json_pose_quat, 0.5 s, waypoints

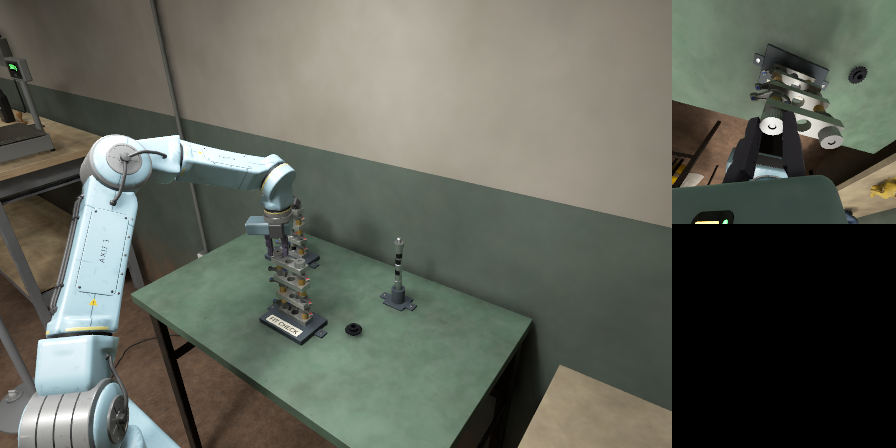R 601 125 201, 1 1 -100, 55 -83 0, 25. Base. Camera -26 -592 767, 67 58 -47, 63 -77 -5
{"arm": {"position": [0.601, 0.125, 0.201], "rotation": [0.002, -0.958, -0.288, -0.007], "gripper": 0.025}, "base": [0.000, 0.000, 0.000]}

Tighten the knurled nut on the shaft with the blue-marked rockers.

{"arm": {"position": [0.589, 0.126, 0.200], "rotation": [0.006, -0.973, 0.231, -0.004], "gripper": 0.000}}
